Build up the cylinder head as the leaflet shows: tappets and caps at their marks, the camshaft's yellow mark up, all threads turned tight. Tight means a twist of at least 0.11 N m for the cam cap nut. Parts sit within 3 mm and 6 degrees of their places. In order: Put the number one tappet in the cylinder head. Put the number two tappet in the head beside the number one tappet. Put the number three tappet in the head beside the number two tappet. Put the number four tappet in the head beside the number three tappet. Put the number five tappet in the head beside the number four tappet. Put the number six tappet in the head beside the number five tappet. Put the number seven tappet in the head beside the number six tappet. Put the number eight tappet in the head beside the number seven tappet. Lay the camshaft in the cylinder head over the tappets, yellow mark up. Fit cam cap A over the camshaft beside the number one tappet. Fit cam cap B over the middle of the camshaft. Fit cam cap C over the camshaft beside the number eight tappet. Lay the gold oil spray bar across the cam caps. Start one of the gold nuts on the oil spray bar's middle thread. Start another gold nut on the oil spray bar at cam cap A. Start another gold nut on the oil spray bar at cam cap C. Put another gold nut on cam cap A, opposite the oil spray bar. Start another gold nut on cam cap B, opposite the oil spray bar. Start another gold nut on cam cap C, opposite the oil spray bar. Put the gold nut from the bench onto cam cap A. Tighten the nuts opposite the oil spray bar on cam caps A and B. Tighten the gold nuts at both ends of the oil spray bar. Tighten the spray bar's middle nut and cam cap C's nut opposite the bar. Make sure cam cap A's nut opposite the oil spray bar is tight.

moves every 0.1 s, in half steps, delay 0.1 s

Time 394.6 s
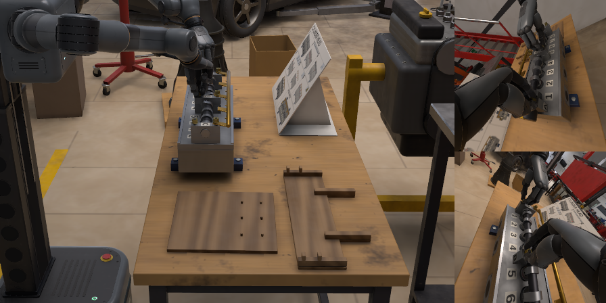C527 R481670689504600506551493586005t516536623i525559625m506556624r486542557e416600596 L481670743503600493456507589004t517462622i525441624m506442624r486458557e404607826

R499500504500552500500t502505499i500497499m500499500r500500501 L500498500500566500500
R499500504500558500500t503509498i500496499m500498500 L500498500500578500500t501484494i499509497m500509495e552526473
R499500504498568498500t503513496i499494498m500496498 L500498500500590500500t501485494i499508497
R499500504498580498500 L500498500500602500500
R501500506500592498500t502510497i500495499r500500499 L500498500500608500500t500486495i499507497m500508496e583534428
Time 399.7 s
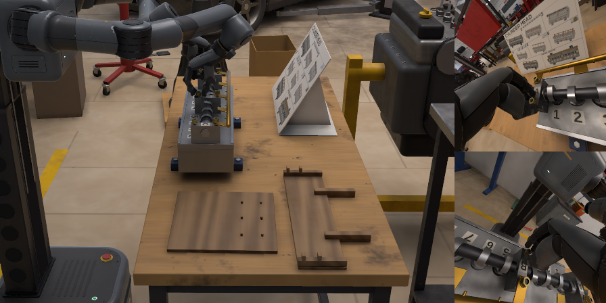C527 R482670690494600502403493521012t517533624i525562624m506562624r487540566e442614633 L481670742506600504416507446014t517469624i525438625m506439625r487459566e424621812

R500500500500508500500i500496500m500495500 L498500500500508500500t500496499i500503499m500502499
R500500500500510500500t500503499i500499500m500499500 L498500500500510500500t501486496i499507498m500506497r500500498
R498500498500520500500t501510496i500497498m500497498r500500498 L498500500500520500500t502480493i499510496m500509496r500500497
R498500498500538500500t502516494i500494497m500495497r500500497 L498500500498536500500t501489496i499507497m500504498
R498500498500568500500 L498500502498566500500t501487495i499508497m500505498r500500497
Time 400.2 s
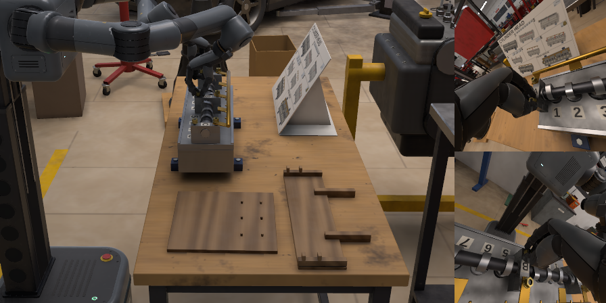C527 R482670689494600503408493539005t516537623i525559624m506558624r487540565e441615628 L481670742507600502408507462005t517464623i525441624m506443623r487459564e420619817

R496498499500596500500t503520492i499491497m500492496r500500497e461482408 L498500502500592500500t502486495r500500497e420454559
R494498499500610500500t504525489i499488496m500490495r500500497 L498498502500602500500t502483494i499509497m500507497
R494498501500612500500t504522491i499489496m500491495e435466403 L498500502498598500500t502480492i499510496m500509496r500500497
R495498503502604500500t504524490i499489496m500490495r500500497 L498500502498588500500t502480492i499511496m500510495
R496498503502596500500t504523490i499490496 L498500502498576500500r500499497
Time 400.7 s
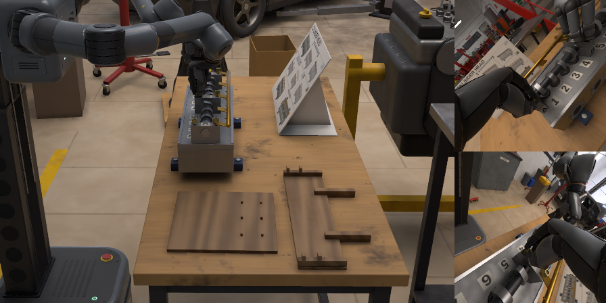C527 R481671689500600506480494598003t516538622i525558624m506557623r487540560e426608604 L480670742506600497411506546004t517463623i525442624m506442624r487459560e403608827

R496498503500584500500t504522490m500491495r500501497 L498500502498564500500t502482493
R498498502500570500500t504520492i499491497m500492496e464456475 L498500500498556500500
R499498504502558500500t504518493 L500500500500550500500t501483493i499510496m500509495r500499499
R499498504502550498500i499492497r500501499 L500500500500548500500
R499498504500546500500t504517493m500493496 L500500502500552500500t501484494i499509497r500499499
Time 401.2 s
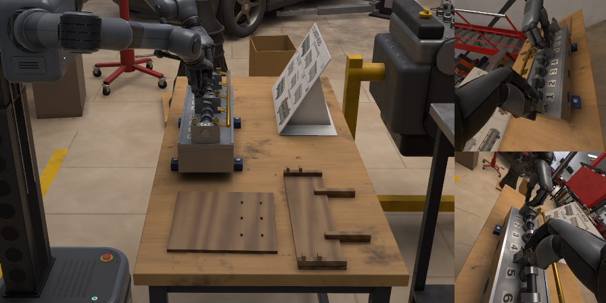C527 R481670689504600506543493590003t516538622i525558624m506557624r487542557e417599597 L481670743504600494447507584004t517463623i525442624m506443624r487458557e404604827

R499498504500546500500r500501499 L500498502500556500500
R499498504500550500500t504516494i499493497 L500498502500564500500t501483494
R499498504500556500500 L500498500500576500500
R499498506500568498500 L500498500500590500500e567534460
R499498506500580498500t504520493i499490497m500491496 L500498500500602500500
